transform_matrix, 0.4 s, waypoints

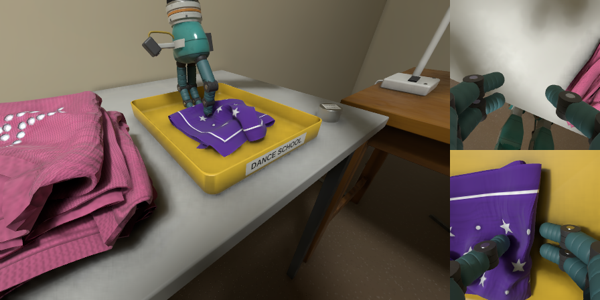R 502 -241 25, -23 0 -97, 97 0 -23, 29, tips 0 -24 146, 12 22 146, -12 22 146. L 375 244 206, 9 0 -100, 43 -90 4, 40, tips 0 29 146, 12 -28 147, -12 -28 147. Base. Head -37 34. Camera 172 -53 173, 66 -50 -57, -60 -80 0
right matrix: 0.000 0.974 -0.225 0.502 1.000 0.001 0.004 -0.241 0.005 -0.225 -0.974 0.025; gripper: 0.029; thumb: 0.000 -0.024 0.146; index: 0.012 0.022 0.146; middle: -0.012 0.022 0.146
left matrix: 0.900 0.425 0.092 0.375 0.427 -0.904 0.004 0.244 0.085 0.036 -0.996 0.206; gripper: 0.040; thumb: 0.000 0.029 0.146; index: 0.012 -0.028 0.147; middle: -0.012 -0.028 0.147
base: 0.000 0.000 0.000
head: -0.648 0.601

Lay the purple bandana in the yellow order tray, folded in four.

right matrix: 0.000 0.974 -0.226 0.504 1.000 0.002 0.005 -0.241 0.005 -0.226 -0.974 0.025; gripper: 0.033; index: 0.012 0.026 0.148; middle: -0.012 0.026 0.147
left matrix: 0.900 0.425 0.092 0.375 0.427 -0.904 0.004 0.243 0.085 0.036 -0.996 0.206; thumb: 0.000 0.029 0.145
